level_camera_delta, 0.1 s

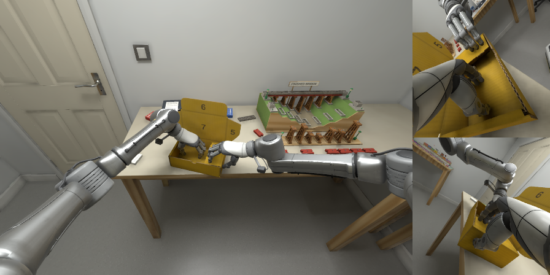R 50 566 480, -42 90 13, -86 -44 26, 48, tips 14 21 134, 24 84 135, 6 86 135, -11 82 131. L -70 611 571, 4 99 10, -99 2 13, 59, tips 13 -13 133, 25 -88 135, 7 -89 136, -11 -89 132. Base. Camera 1480, 0 66 75, 100 0 0

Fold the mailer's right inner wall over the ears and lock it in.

R500507500495500487481t500505499i500496500m500497500r500498500 L498509499500500502501t500499501i501497501m500500500r500500500 B500500500
